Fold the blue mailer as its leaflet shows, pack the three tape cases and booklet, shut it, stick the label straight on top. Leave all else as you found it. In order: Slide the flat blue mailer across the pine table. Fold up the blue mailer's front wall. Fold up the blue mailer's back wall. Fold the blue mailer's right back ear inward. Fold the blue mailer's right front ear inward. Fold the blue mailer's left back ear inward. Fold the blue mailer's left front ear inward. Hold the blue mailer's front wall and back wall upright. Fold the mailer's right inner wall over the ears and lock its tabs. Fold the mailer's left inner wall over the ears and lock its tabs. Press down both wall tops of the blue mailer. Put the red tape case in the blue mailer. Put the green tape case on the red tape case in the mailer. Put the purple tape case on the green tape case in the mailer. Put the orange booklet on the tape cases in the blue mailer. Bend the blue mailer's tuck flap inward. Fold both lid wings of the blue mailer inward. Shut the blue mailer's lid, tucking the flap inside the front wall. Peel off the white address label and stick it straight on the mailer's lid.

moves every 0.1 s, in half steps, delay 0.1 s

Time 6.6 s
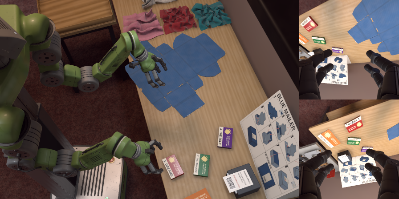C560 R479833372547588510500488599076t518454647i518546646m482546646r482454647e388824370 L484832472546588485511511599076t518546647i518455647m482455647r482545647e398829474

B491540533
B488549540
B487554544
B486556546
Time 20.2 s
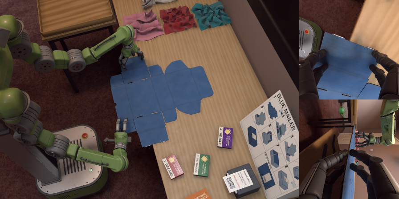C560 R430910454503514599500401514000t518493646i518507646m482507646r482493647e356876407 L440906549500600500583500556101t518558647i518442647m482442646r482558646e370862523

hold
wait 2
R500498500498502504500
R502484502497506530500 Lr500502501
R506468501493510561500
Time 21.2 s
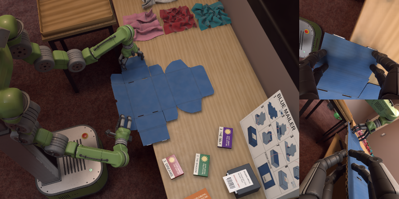C560 R433902455503522598558420516000t518491647i518505645m482510647r482496646e356873408 L440906549500600500583500556100t518558647i518442646m482442646r482559647e370862523

R529474509493516581500 Lr500501500
R535478511491516581500
R537486511489516581500
R537494511489514581500 Li500500501
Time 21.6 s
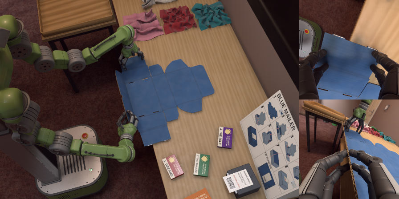C560 R441896457498529596596475509000t518492647i518506646m482510647r482496646e366867407 L440906549500600500583500556100t518558647i518442646m482443646r482559647e370862523

R537500511487514581500 Lr500499500
R537504511485516580500
R535512511483516578500 Lm500499500
R533518509479516578500
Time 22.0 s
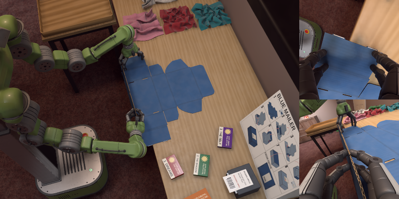C560 R449897459489533594594534499000t518492647i518506646m482510647r482497645e381860407 L440906549500600500583500556100t518558647i518442647m482443647r482559646e370862523

R529526509475518577500i500488494m500480491r500510496
R523528508470520571500 Lr500498500
R510522505478514546500
hold
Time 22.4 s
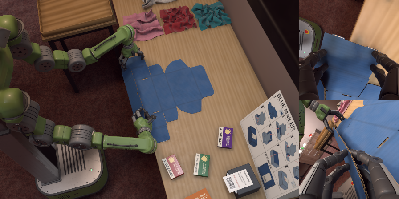C560 R454900460481541589569571482000t518491647i518506646m482510647r482496646e391854407 L440906549500600500583500556101t518558647i518442647m482442647r482559646e370862523

R496510500 Lr500498501
Rt501515493i500490495m500480490r500510495
R496508500500500498500t501512494i500492496m500484492r500508496 Li500500499r500497501
R486502497508494477500t500505498i500497499m500494498r500503499
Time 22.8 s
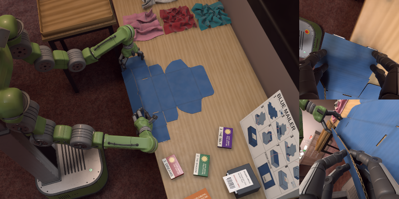C560 R454900460481541589567572481000t518490647i518505646m482510647r482496645e392853408 L440906549500600500583500556100t518558647i518442647m482442647r482559646e370862523

R475492494520488450500t500499500i500501500m500501500r500500501
R467486493522486436500t499498500m500502500r500499500 Lr500497501
R465486491522486432500t500497501i500501499m500503500r500499500
R465490493518486428500t500497500i500502499m500503500r500499499 Li500500501m500501501
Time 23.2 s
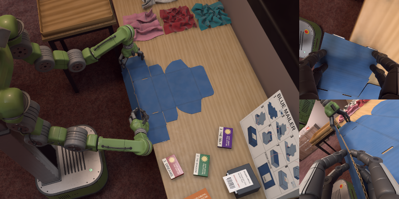C560 R450898459488536592589544495002t518489647i518507646m482511647r482493646e384858407 L440906549500600500583500555100t518558647i518442646m482441646r482559646e370863523

R465492493515486426500t500495500i500506500m500505500r500494500
R463494491513486426500t500489499i500512501m500509500r500486500 Lr500496501
R463498487512488429500t500483499i500516501m500513500r500480500
R479502466507496447500t500488499r500485500
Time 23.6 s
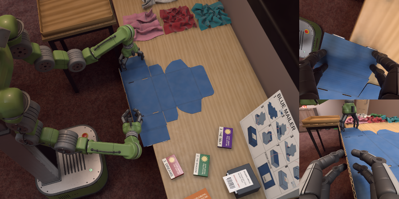C560 R442896457498530595599485507024t518477647i518518647m482520647r482481646e368865407 L440906549500600500583500556101t518558647i518442647m482441647r482558647e370862523

R498502438503504470500t500496500i500508500r500492500 Lm500502500
R509500423502508480500t500502500i500504500
R511500421501508484500m500500499
R517496424499512492500 L494506499503500490500
